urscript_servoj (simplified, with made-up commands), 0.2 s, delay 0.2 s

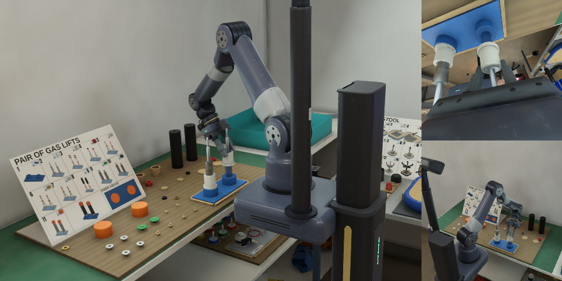R joints 18 48 84 -10 79 -14, 397 -153 971, -54 -1 -84, 1 -100 0, 40. Torso joints 586. Base. Camera -616 1249 1589, 58 -75 -31, -80 -60 -6
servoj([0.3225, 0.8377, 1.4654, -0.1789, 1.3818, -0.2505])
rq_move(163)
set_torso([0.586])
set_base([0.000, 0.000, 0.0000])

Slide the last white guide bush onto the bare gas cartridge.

servoj([0.3224, 0.9328, 1.4667, -0.1832, 1.2853, -0.2330])
rq_move(253)
set_base([0.000, 0.000, 0.0001])
